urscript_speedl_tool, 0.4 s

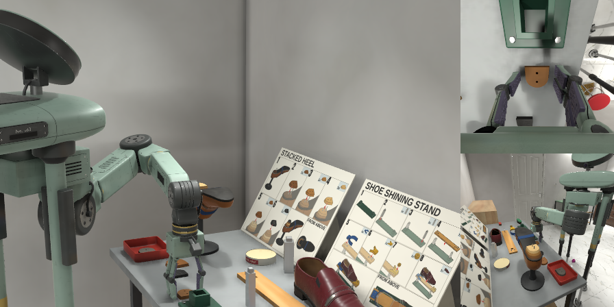R -113 710 1714, 0 100 0, -91 0 -42, 62. Camera 731, 0 21 98, 100 0 0

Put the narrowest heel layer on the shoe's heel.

speedl(in_tool([-0.001, 0.000, 0.004, 0.00, 0.00, -0.02]), a=5)
rq_move(208)
